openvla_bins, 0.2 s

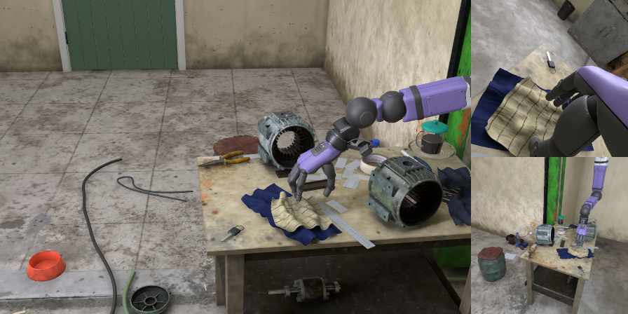R 193 92 1399, 0 88 48, -98 10 -19, 60, tips 15 10 122, 21 85 123, 4 85 123, -12 86 120, -28 87 105. Base. Camera 1395, 0 -88 -48

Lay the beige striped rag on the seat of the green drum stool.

128 132 130 128 128 128 159 128 130 128 128 126 128 128 126 129 128 127 128 128 126 128 128 128 128
